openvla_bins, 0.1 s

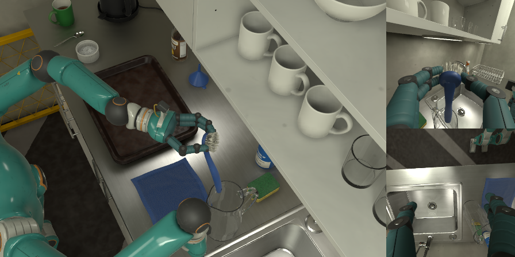R -5 313 1165, -3 57 82, -47 -73 49, 126, tips 0 -75 146, 12 74 147, -12 74 147. L 33 27 1155, 94 30 -16, -34 75 -57, 31, tips 0 24 144, 12 -22 146, -12 -25 146. Camera 1422, 3 -57 -82

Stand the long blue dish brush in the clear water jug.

128 128 128 128 128 128 255 128 128 128 128 128 128 128 128 128 131 131 130 128 128 128 33 128 128 128 128 128 128 128 128 128
